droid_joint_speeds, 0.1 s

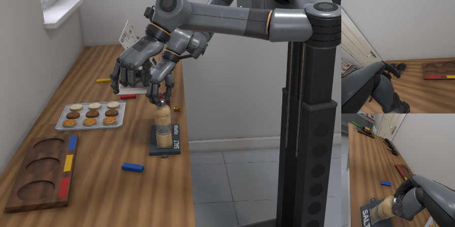R joints 21 29 -59 118 6 -74 48, 456 17 1037, 0 0 -100, 91 41 0, 18, tips 16 30 123, 25 65 125, 6 65 125, -14 43 57. L joints 25 77 -25 117 51 -69 72, 600 337 1222, 7 -19 -98, -91 -42 1, 46, tips 17 -4 124, 27 -88 125, 6 -44 75, -13 -40 66. Torso joints 868. Base. Camera 751 1391 1610, -21 -89 -41, -97 25 -6

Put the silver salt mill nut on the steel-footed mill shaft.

[-0.04, -0.73, -0.05, -0.51, -0.78, -1.09, 1.30, 0.96, 0.000, 0.000, 0.000, 0.000, 0.000, 0.000, 0.000, 0.000, 0.000, 0.000, 0.000, 0.000, 0.00, -0.02, -0.03, -0.01, -0.03, 0.01, 0.01, 0.52, 0.000, 0.000, 0.000, 0.000, 0.000, 0.000, 0.000, 0.000, 0.000, 0.000, 0.000, 0.000, 0.012, 0.000, 0.000, 0.00]
